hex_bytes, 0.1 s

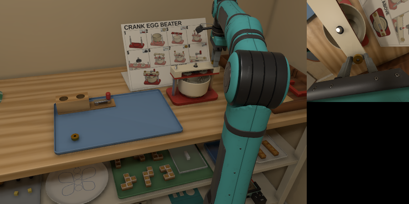R 279 502 1050, -1 100 0, -1 0 100, 38. Camera 662, 2 57 82, 100 -3 0

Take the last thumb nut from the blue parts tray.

80C7FA7BE800800800A6E
